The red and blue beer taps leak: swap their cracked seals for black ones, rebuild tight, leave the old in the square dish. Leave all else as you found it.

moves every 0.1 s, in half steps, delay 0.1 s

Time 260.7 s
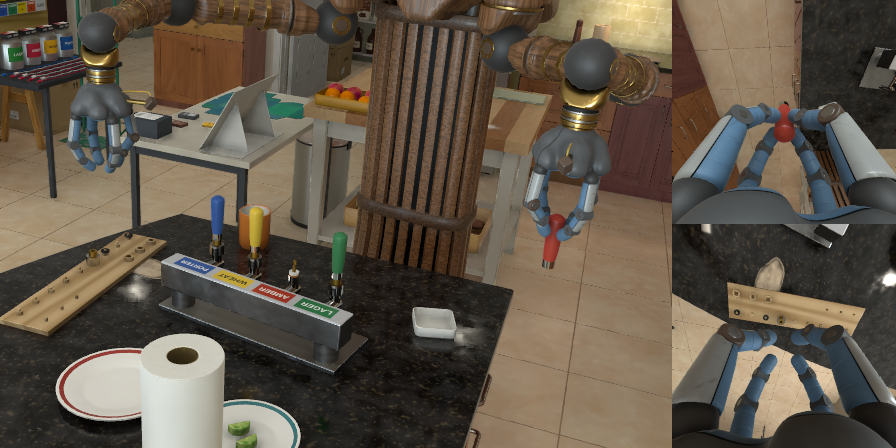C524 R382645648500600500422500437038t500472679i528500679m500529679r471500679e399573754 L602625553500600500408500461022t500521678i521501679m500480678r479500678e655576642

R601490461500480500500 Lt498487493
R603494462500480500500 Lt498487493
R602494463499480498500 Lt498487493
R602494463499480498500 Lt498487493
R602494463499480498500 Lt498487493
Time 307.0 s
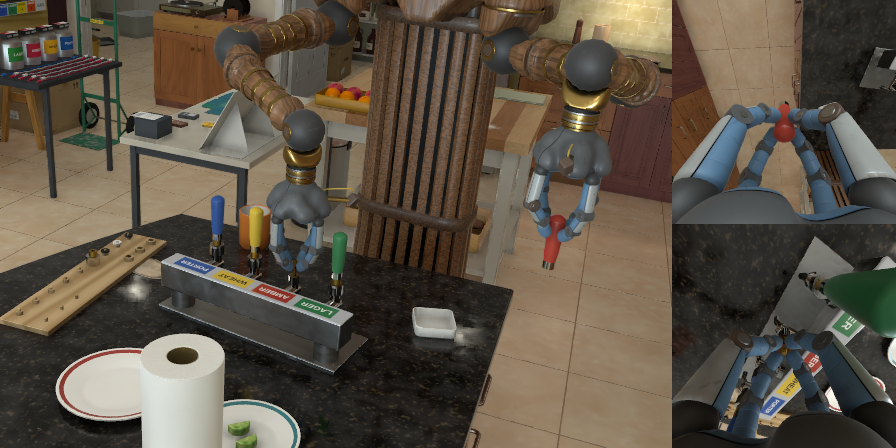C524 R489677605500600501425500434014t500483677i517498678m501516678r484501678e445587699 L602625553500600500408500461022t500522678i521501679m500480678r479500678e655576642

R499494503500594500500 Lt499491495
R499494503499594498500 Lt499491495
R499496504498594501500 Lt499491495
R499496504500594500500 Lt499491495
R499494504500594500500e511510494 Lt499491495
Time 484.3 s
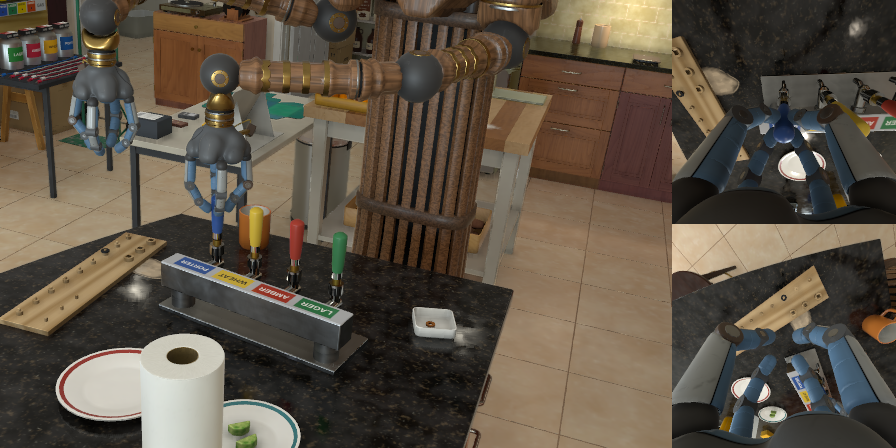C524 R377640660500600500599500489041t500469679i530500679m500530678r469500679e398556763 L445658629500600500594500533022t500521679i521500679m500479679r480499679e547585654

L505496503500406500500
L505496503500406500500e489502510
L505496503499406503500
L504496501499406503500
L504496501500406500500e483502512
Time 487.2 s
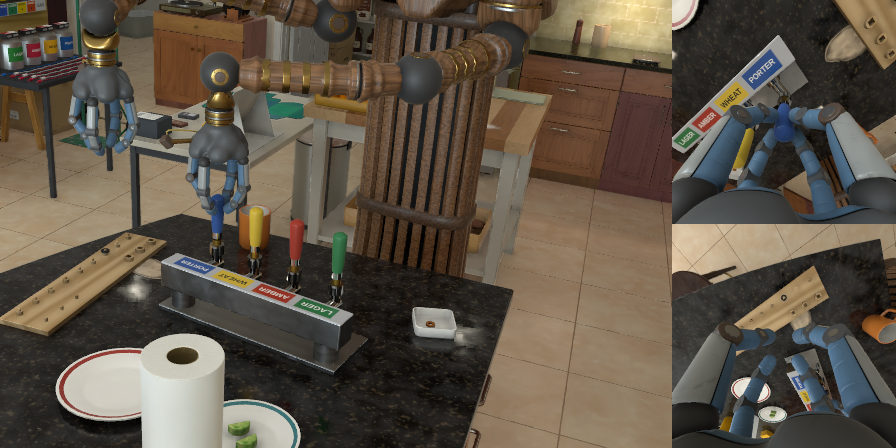C524 R377640660500600500599500489041t500469679i530500679m500530678r469500679e398556763 L445658629500600500409500542027t500524679i523499680m499477679r477500680e547586654

L505500503500586500500t500503500m501496500
L503498501500592500500i503500500r497500500
L503498501500594500500e485502511
L504498501500594500500
L505498503500594500500e486496509
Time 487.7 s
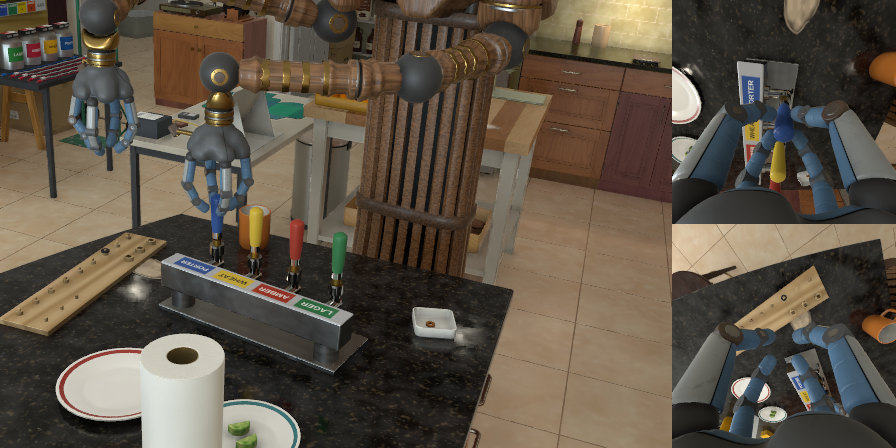C524 R377640660500600500599500489041t500469679i530500679m500530678r469500679e398556763 L444658629500600499470500595034t500527679i527500679m500473679r472500679e547586654

L505498503500594500500
L504496501500594500500
L505498503500594500500
L503498503500594500500e489500510
L503498501500592500500
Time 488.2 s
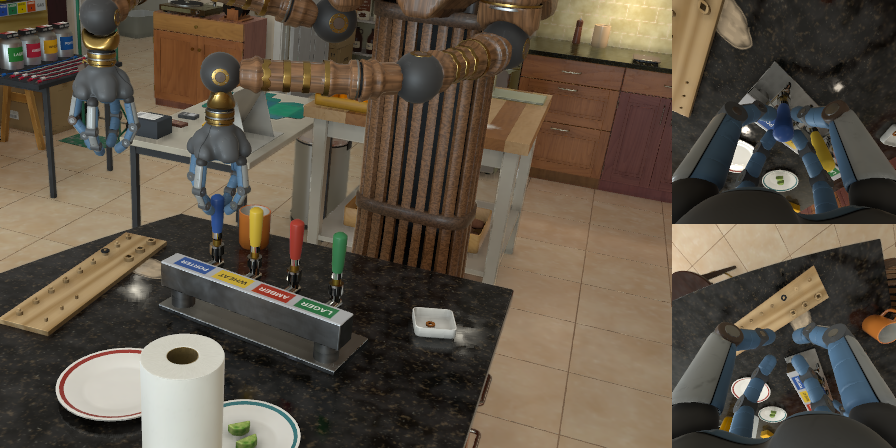C524 R377640660500600500599500489041t500469679i530500679m500530678r469500679e398556763 L445658629500600500557500582034t500527679i527500679m500473679r472500679e548586653

L504498501500592500500
L505498503500594500500e484502509
L505496503500594500500
L505496503500594500500e484498509
L505500503500594500500
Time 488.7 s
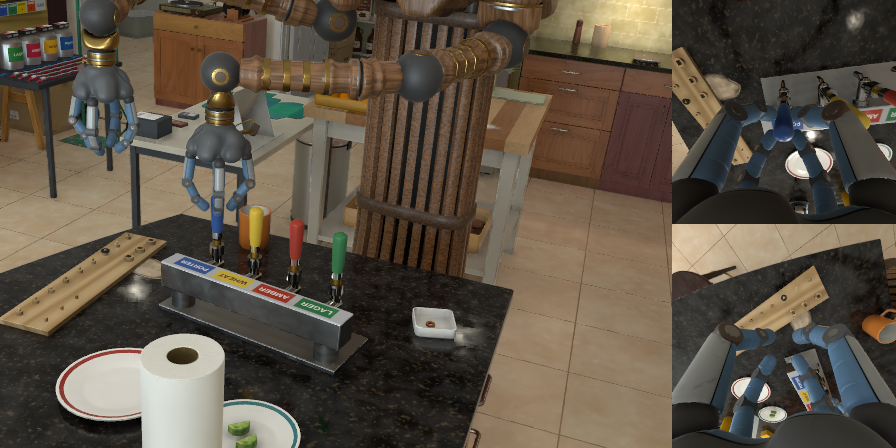C524 R377640660500600500599500489041t500469679i530500679m500530678r469500679e398555763 L445658629500600500600500507034t500527679i527500679m500473679r472500679e548585654

L503498501498594501500
L503498501498594501500e484500509
L505498503500594500500
L505496503500592500500
L505498503500592500500e489502510
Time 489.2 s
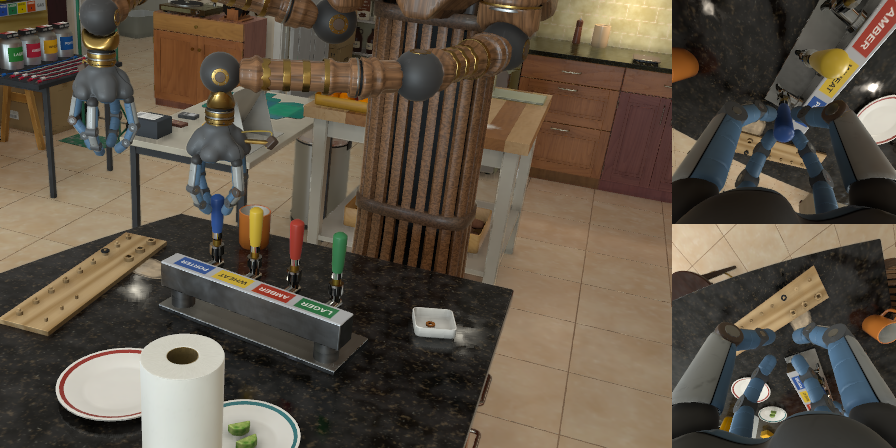C524 R377640660500600500599500489041t500469679i530500679m500530678r469500679e398556763 L445658629500600500567500426034t500527679i527500679m500473679r472500679e548585653

L503498501500594500500
L503498501498594501500
L505500503498594501500e492502507
L505496503500594500500
L504496501500594500500
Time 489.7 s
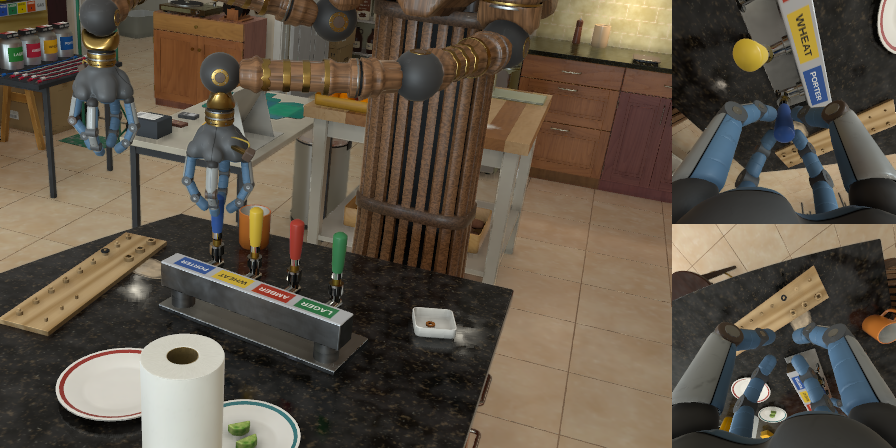C524 R377640660500600500599500489041t500469679i530500679m500530678r469500679e398555763 L445658629500600500484500401034t500527679i527500679m500473679r472500679e548585654

L503498503500594500500e487500511
L505498503498594501500
L504496501498594501500
L504498501500584500500e489504510
L503498503500548500500
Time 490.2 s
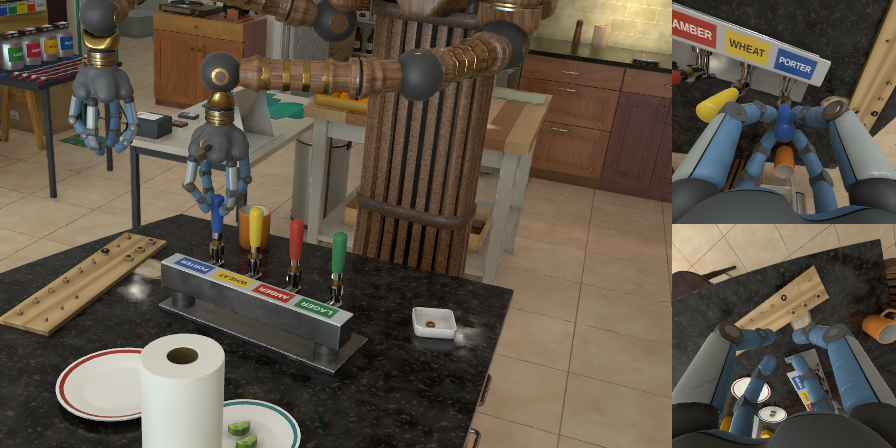C524 R377640660500600500599500489041t500469679i530500679m500530678r469500679e398556763 L445658629500600499413500451034t500527679i527500679m500473679r472500679e548584653

L503498503500514500500
hold
hold
L504496501501496502500t500497500i497500500m500503500r503500500
L504498501501494502500t500495500i495500500m500505500r505500500
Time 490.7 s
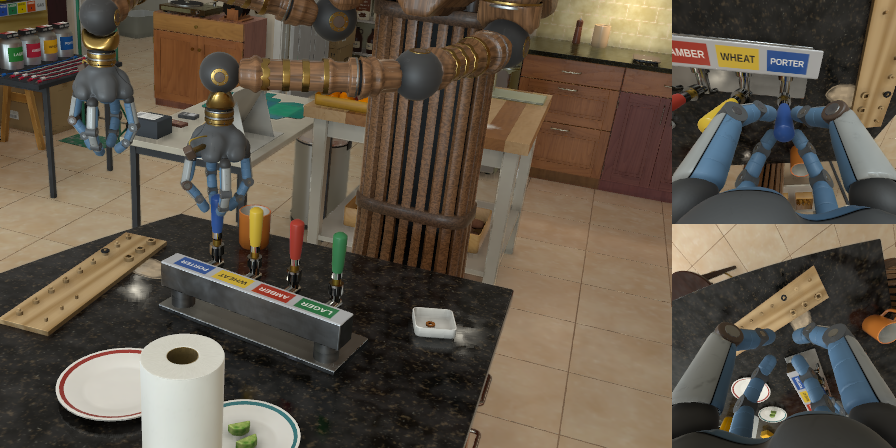C524 R377640660500600500599500489041t500469679i530500679m500530678r469500679e398555763 L444658629500600500407500463034t500527679i527500679m500473679r472500679e547584654

L505498503500490500500t500495500r505500500
L505498503500484500500t500495500i495500500m500505500r505500500
L503498501500470500500t500497500i495500500m500505500r505500500
L503498501500454500500t500500499i498500500m500501500r501500500e485498511
L505498503500432500500t500495497i494500496m500508496r507500496
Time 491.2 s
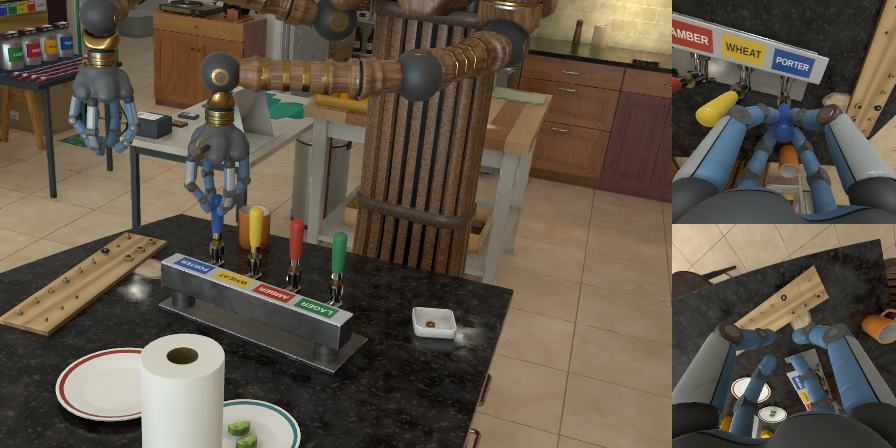C524 R377640660500600500599500489041t500469679i530500679m500530678r469500679e398555763 L444658629500600500416500446025t500522680i522500680m500478680r478500680e547585654

L505498503500414500500t500490494i487500492m500514492r513500492
L505498503500408500500t500486493i482500490m499519489r519500489e490504509
L504498501500406500500i483499491m499518490
L504496501500406500500t500488494r517501491e487500511
L503496503500406500500
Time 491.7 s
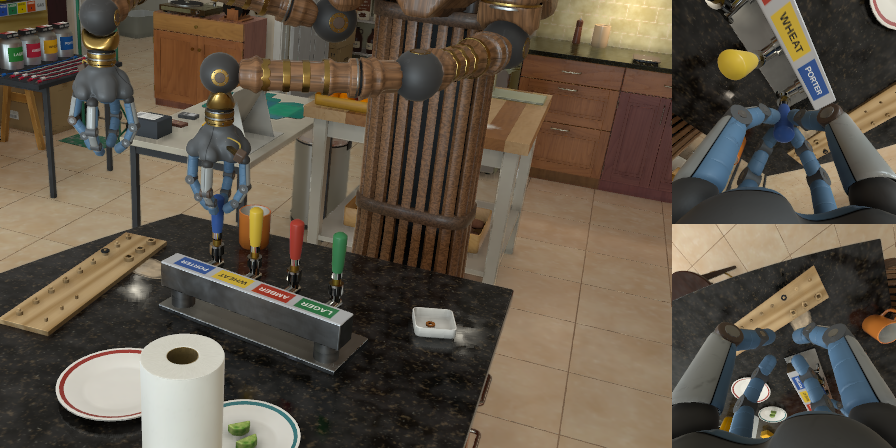C524 R377640660500600500599500489041t500469679i530500679m500530678r469500679e398556763 L445658629500600500483500401022t500521678i521500678m500479679r479500678e547585654

L503496503500406500500
L505496503500406500500e489504510
L505496503500406500500
L504496501500406500500e487502511
L505496503501406502500
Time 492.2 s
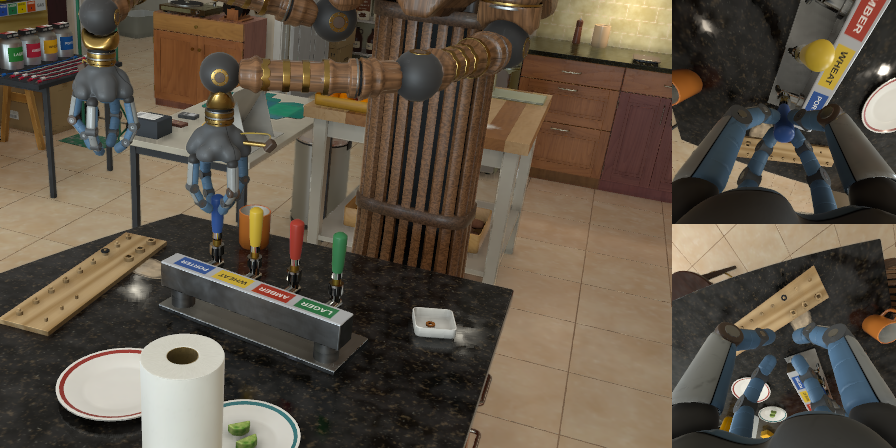C524 R377640660500600500599500489041t500469679i530500679m500530678r469500679e398555763 L445658629500600500567500426022t500521678i521500678m500479679r479500678e547585654

L503496503500406500500e487502511
L503496501500406500500
L503498501500406500500
L505498503500406500500e487502511
L505498503500406500500
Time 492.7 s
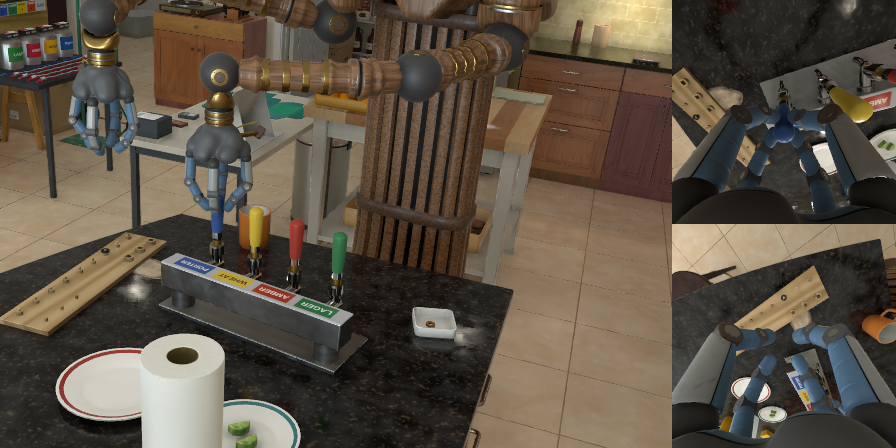C524 R377640660500600500599500489041t500469679i530500679m500530678r469500679e398556763 L444658629500600500600500507022t500521678i521500678m500479679r479500678e547585654

L504498501501406502500
L505496503501406502500e487504506
L505498503500406500500
L504498501500406500500
L504498501500406500500e489504510
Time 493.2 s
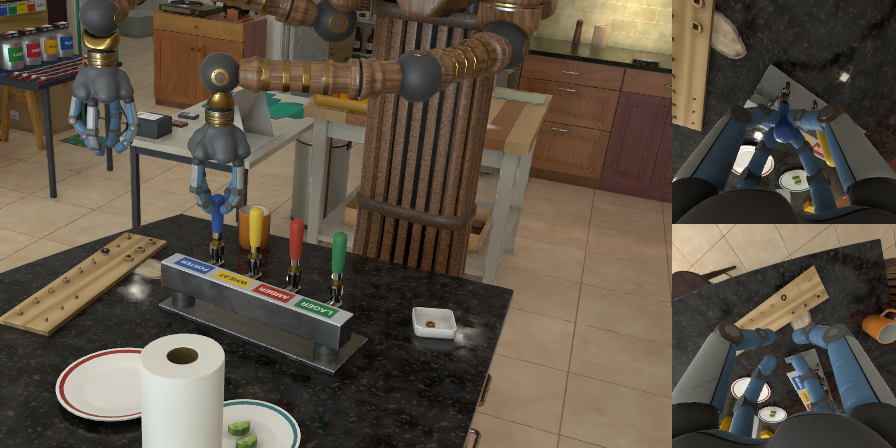C524 R377640660500600500599500489041t500469679i530500679m500530678r469500679e398556763 L445658629500600500556500583022t500521678i521500678m500479679r479500678e547585654

L505498503500406500500
L503498503500406500500e487502511
L503498503500406500500
L504498501498406501500m498518490r517502491
L504498501499406503500e491504505
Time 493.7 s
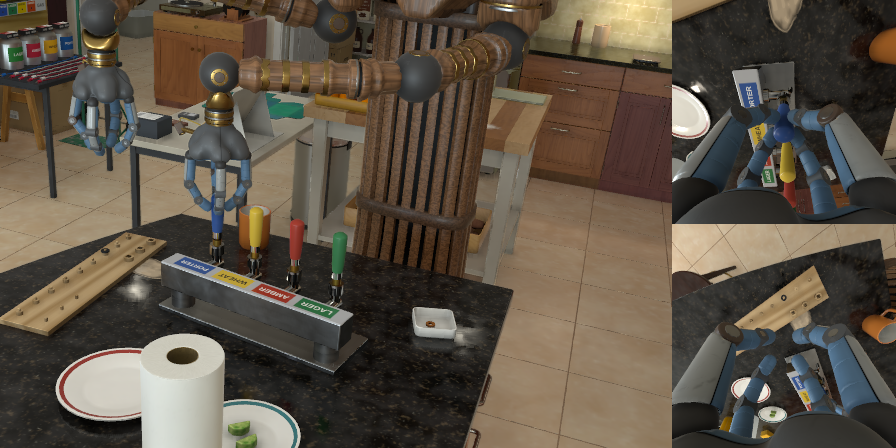C524 R377640660500600500599500489041t500469679i530500679m500530678r469500679e398556763 L445658629500600500470500595022t500521678i521500678m500479679r479500678e547586654

L505498503501406502500
L505498503500406500500e489504510
L504498501500406500500
L503498501500416500500e485502511
L503498503500450500500
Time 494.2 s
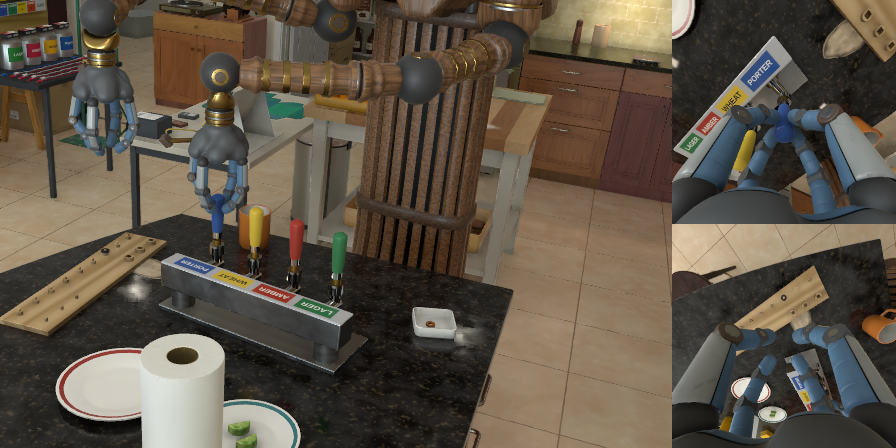C524 R377640660500600500599500489041t500469679i530500679m500530678r469500679e398556763 L445658629500600500407500536022t500521678i521500678m500479679r479500679e548586654

hold
L505498503
hold
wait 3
L504500501
hold
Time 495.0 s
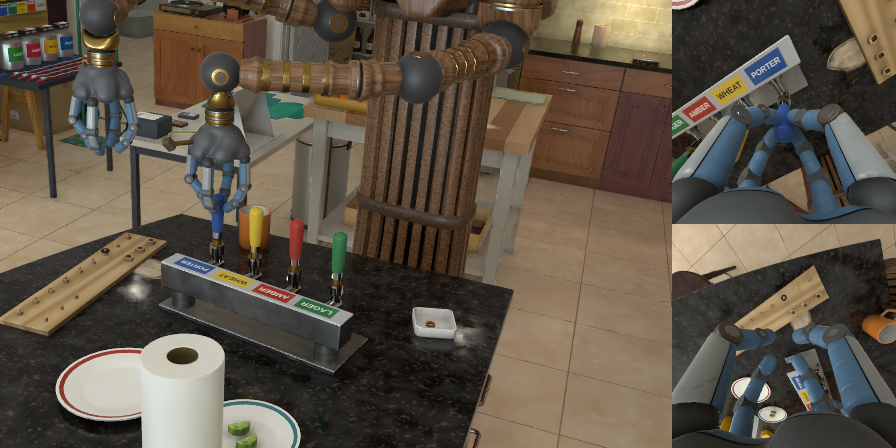C524 R377640660500600500599500489041t500469679i530500679m500530678r469500679e398556763 L445658629500600500403500523022t500521678i521500678m499479679r479500679e548586654

hold
L505500503500502500500t500492496i489500494m500513493r512501493
L503500503500506500500t500498499i497500498m500504498r504500498
L503500501500510500500t500501500i501500500m500499500r499500500
L505500503500516500500t500501500i501500500m500499500r499500500
L505500503498530501500t500502500i502500500m500498500r498500500
